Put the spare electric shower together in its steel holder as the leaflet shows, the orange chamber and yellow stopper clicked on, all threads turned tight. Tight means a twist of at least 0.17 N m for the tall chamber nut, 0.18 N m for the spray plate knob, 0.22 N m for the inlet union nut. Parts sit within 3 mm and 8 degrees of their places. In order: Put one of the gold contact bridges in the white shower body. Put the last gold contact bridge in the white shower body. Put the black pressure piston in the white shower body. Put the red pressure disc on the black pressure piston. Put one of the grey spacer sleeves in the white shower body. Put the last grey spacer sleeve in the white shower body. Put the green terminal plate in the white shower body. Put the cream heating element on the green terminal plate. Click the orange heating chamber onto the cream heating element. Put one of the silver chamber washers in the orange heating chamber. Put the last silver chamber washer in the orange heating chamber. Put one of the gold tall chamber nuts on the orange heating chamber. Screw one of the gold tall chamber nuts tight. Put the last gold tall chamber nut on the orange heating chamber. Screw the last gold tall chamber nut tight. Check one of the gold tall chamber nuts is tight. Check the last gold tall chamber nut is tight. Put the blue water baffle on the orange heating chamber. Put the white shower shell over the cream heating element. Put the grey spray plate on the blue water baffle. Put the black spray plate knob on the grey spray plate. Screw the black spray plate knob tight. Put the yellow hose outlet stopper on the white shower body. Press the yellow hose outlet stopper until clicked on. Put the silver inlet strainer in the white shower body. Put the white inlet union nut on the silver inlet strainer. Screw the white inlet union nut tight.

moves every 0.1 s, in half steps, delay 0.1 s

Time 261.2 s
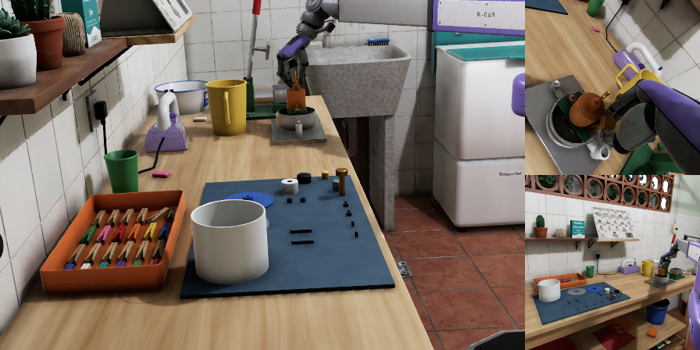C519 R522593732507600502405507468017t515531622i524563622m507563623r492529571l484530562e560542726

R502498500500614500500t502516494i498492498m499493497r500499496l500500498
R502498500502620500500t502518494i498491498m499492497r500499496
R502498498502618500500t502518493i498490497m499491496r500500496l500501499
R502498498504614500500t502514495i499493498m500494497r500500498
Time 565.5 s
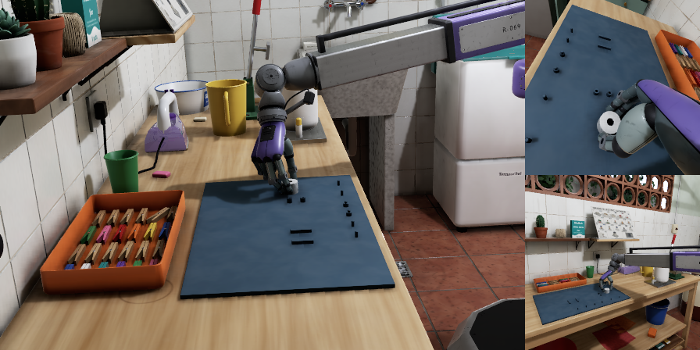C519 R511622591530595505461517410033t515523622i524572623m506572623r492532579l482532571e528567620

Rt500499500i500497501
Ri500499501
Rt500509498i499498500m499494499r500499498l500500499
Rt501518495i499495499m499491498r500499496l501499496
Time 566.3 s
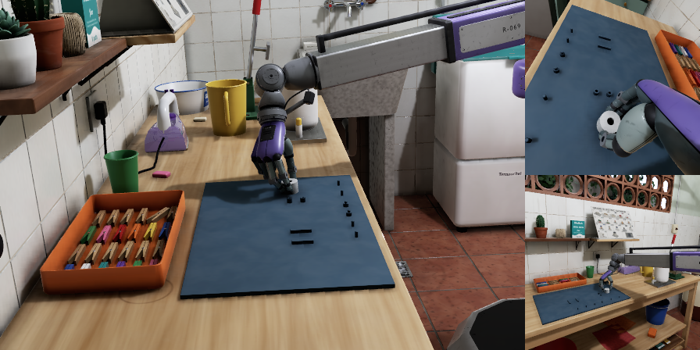C519 R511622591530595505461517410030t515526622i523571623m506571623r492530574l483531565e528567620

Rt501515496r500499496l501499496
Rr500499496l501500496
R502494502t500516495i499493499r500499496
R501480506i499492499m500490497r500499496l500500498
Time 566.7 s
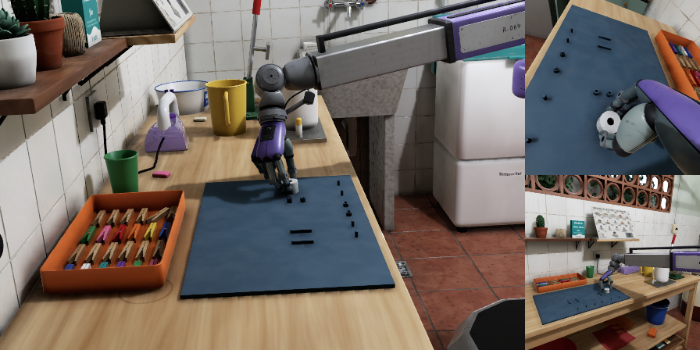C519 R511622591530595505461517410029t515526622i523570622m506570623r492529570l484530560e528567620

R502462516500502500500t501517495r500499496l500500498
R503448545500508500500r500500496
R506444575500512500500l500501499
R508442597500514500500t501518495r500500497
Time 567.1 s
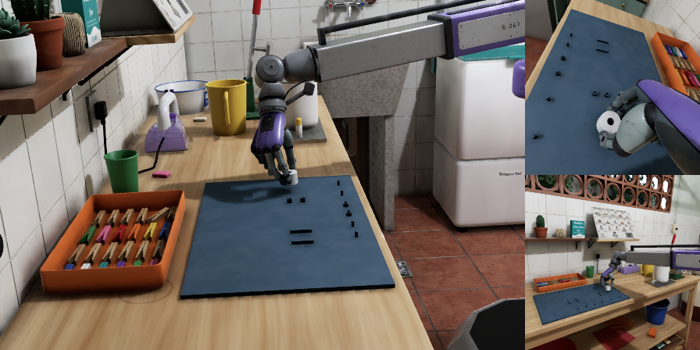C519 R511615596530595504458517411029t515526622i523570623m507570623r492528566l483530557e530559627

R506444607500516500500t501519493i499491498m499489496
R508448612500516500500t501520493i499490498m499488496
R508450612500516500500
R508452614502518502500
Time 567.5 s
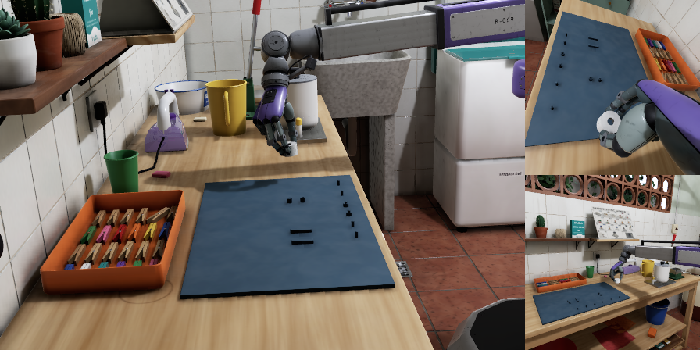C519 R512606614530595501450517415029t515527622i524570623m506570623r492528564l483531557e533553641

R508452614502518502500
R508452614502516500500
R508452614500516500500
R506452611500516500500
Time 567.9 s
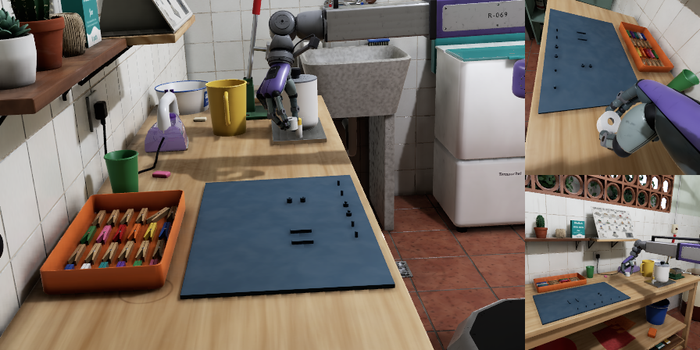C519 R514595639529596497439516423029t515527622i524570623m506570623r492528564l483531557e540543665

R508454614500518500500
R508452612502518500500
R508454612502516500500
R508452612502516500500
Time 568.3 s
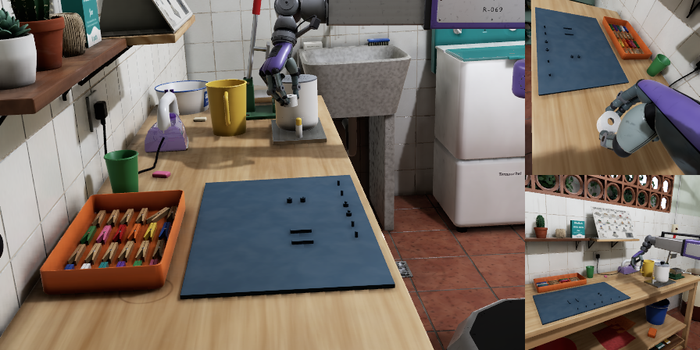C519 R516586661528596493430516431029t515527622i524570623m506570623r492528564l483531557e544535684

R508452614502518500500
R508452612500518500500
R508452612500516500500
R508454612502516500500
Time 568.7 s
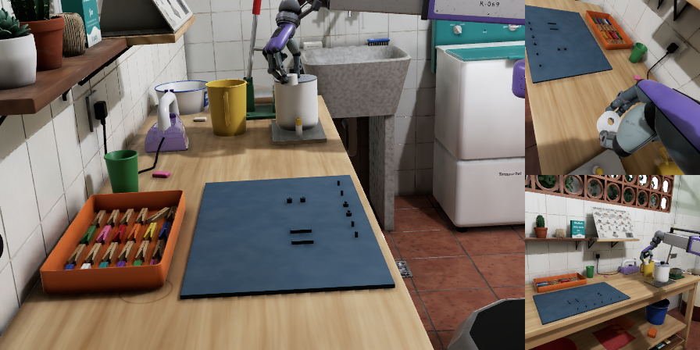C519 R517577683527596490422515440029t515527622i524570623m506570623r492528564l483531557e548527703

R508454612502516500500
R508454612502518502500
R508452612500518502500
R508452612500518500500
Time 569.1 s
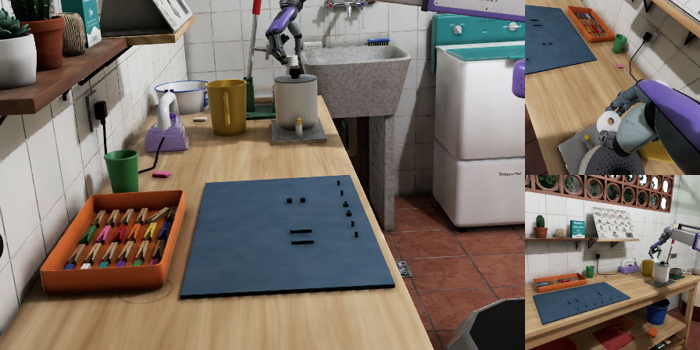C519 R519569703525596488416515448029t515527622i524570623m506570623r492528564l483531557e550521716

R508456612502516500500
R508468614502518500500
R508484615502518502500
R508518610500516500500
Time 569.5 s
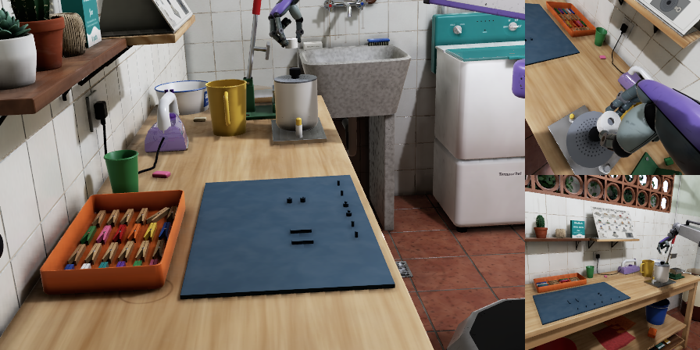C519 R520561728523596485410515460029t515527622i524570623m506570623r492528564l483531557e555514740

R508552595502514500500t500519494
R507584569502510500500
R505604543502508502500
R502614518
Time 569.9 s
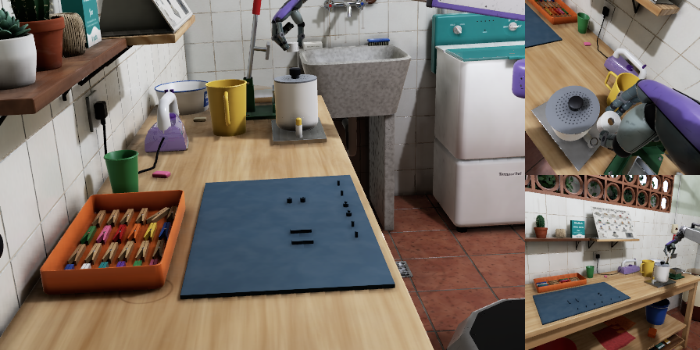C519 R522572745521596483406515468029t514527622i524570623m506570623r492528564l483531557e557526752

R501616506
R500612500
R502600498
R502578498
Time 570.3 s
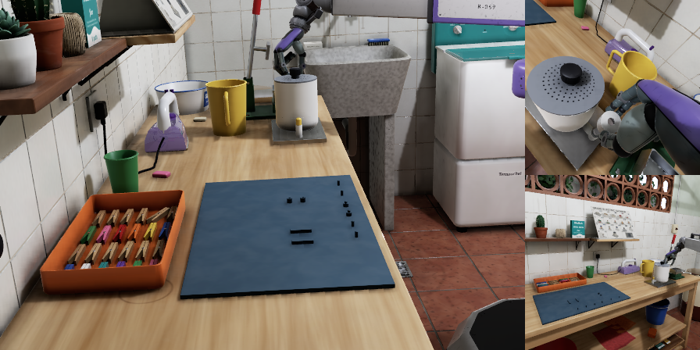C519 R522595747520596483406514469029t514527622i524570623m506570623r492528564l483531557e557546753

R502552498
R500526498
hold
hold
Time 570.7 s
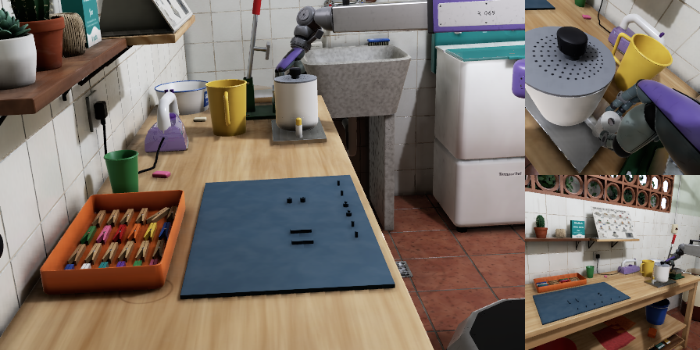C519 R522605747520596483406514469029t514527622i524570623m506570623r492528564l483531557e557552753

R502496498
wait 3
R500498496
hold
hold
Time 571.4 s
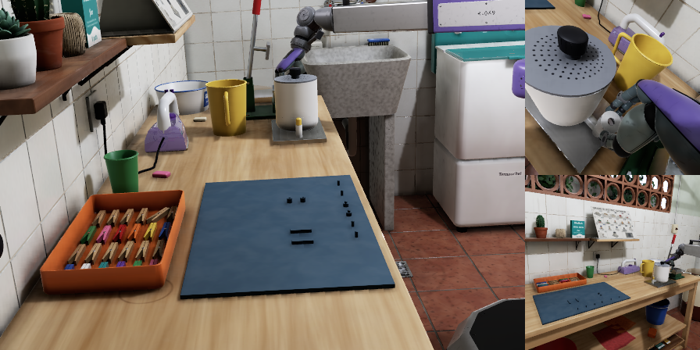C519 R522605747520596483406514469029t514527622i524570623m506570623r492528564l483531557e557552752

R502498498
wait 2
R500498498502500500500
R500500498504500500500
R502504498
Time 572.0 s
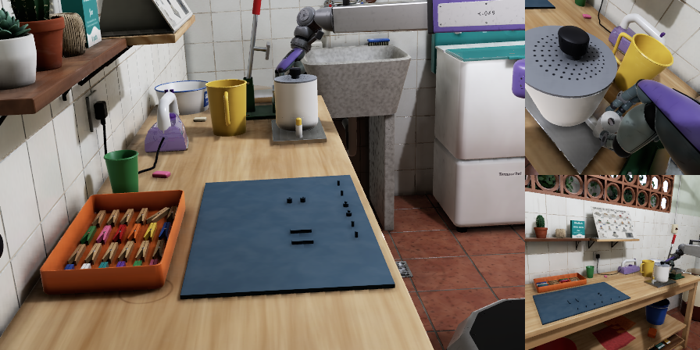C519 R522605747520597484406514469029t514527622i524570623m506570623r492528564l483531557e557552752

R502508498504500502500
R502514498t502519494i499491498m500487495
R502518498
R500518498
